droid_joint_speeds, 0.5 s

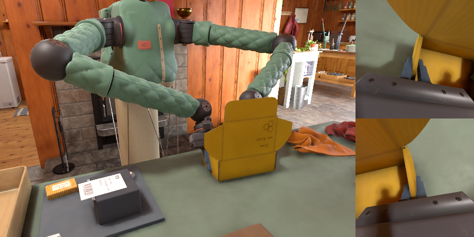R joints 83 31 -113 109 -142 75 -73, 771 -73 27, 56 -13 -82, -23 -97 0, 9. L joints 82 42 -108 107 39 -53 74, 822 129 45, 57 -14 -81, -23 -97 1, 14. Torso joints 682. Base. Camera 1364 -546 470, -82 47 -33, 50 87 -1

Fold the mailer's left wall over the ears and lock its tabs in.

[0.00, 0.00, 0.00, 0.00, 0.00, 0.00, 0.00, 1.00, 0.01, -0.01, -0.02, 0.00, -0.01, 0.01, 0.02, 0.96, 0.001, 0.000, 0.000, 0.000]
